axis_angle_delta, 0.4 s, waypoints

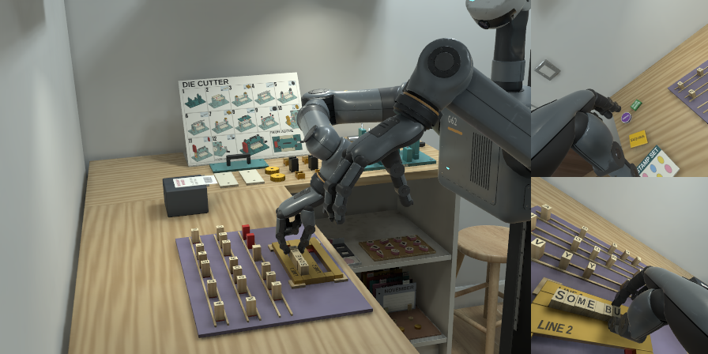R 494 -80 865, 5 2 -100, 93 -36 4, 3, tips 17 33 124, 25 62 125, 6 44 67, -13 41 59. L 504 336 1110, 0 0 -100, -100 0 0, 96, tips 17 13 122, 29 -106 123, 6 -107 125, -18 -107 121. Camera 875 1169 1449, -24 -92 -31, -96 26 -4

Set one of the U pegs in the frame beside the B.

right position: 0.0 0.0 -0.2; rotation: 0.04 0.05 -1.00 0.5; gripper: 0.8; thumb: 0.0 -0.4 0.0; index: 0.0 0.3 0.0; middle: 0.0 0.0 0.0; ring: 0.0 0.0 0.0
left position: 0.0 0.0 0.0
